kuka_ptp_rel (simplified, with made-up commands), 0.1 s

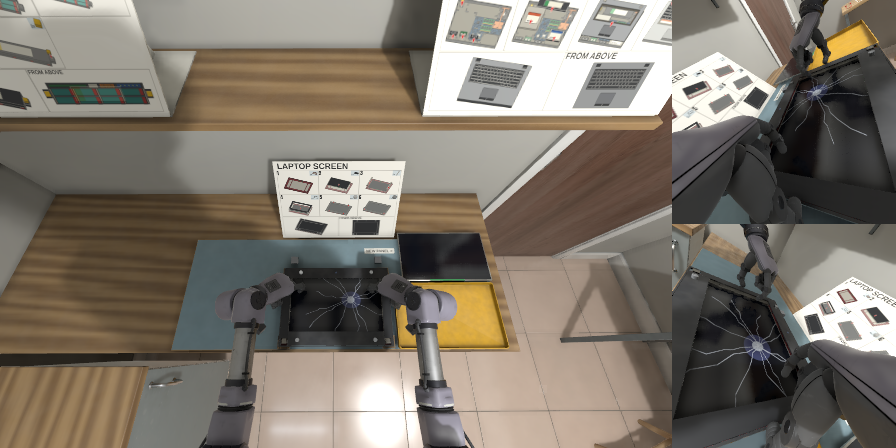R joints -9 -3 98 33 -67 -58, 378 -153 46, 0 8 -100, 64 77 7, 39, tips 15 9 116, 24 83 117, 5 44 74, -11 40 66, -27 38 59. L joints -9 -3 98 33 -67 -58, 379 152 46, 0 -8 -100, -63 77 -7, 38, tips 15 -10 115, 24 -83 117, 5 -44 74, -11 -40 66, -27 -37 60. Torso joints 675. Base. Head 0 64. Camera 222 0 917, 43 0 -90, 0 -100 0

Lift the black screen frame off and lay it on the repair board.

R: PTP_REL {A1 -0.11, A2 0.08, A3 0.73, A4 -0.06, A5 -0.53, A6 0.38}
R: GRIP(23.9)
L: PTP_REL {A1 -0.08, A2 0.07, A3 0.63, A4 -0.06, A5 -0.47, A6 0.34}
L: GRIP(23.2)
